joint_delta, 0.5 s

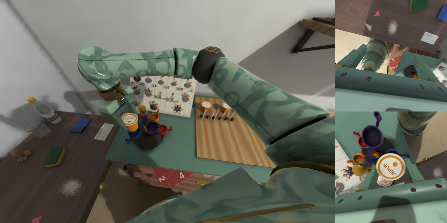R joints 96 5 -88 86 139 -125 78, 420 15 236, -10 -12 -99, -73 68 -1, 60. L joints 112 78 -83 116 -130 141 -131, 361 387 346, 0 0 -100, 89 -45 0, 110. Torso joints 382. Base. Camera 125 -28 577, 62 -24 -75, -36 -93 0

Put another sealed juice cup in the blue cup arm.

R472502498498465518489496 B500500500
